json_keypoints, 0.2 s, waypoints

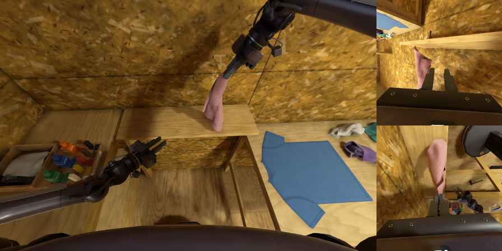R 611 -139 1327, -1 49 -87, -99 -10 -5, 2. L 477 120 1084, 75 -63 -21, 65 76 0, 22. Base. Head 0 52. Camera 132 1 1636, 62 0 -79, 0 -100 0
{"right": {"points": [611.6, -197.6, 1432.0, 621.6, -137.7, 1327.9, 600.1, -139.9, 1326.9]}, "left": {"points": [387.3, 195.9, 1109.4, 490.4, 136.1, 1084.1, 463.1, 103.9, 1084.2]}, "base": [0.0, 0.0, 0.000], "head": [0.000, 0.900]}

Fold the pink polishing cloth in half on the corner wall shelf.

{"right": {"points": [607.0, -186.2, 1446.8, 617.3, -125.8, 1343.2, 597.4, -127.6, 1342.1]}, "left": {"points": [387.4, 195.2, 1109.6, 490.5, 135.4, 1084.2, 463.2, 103.2, 1084.3]}, "base": [0.0, 0.1, 0.001], "head": [-0.001, 0.900]}
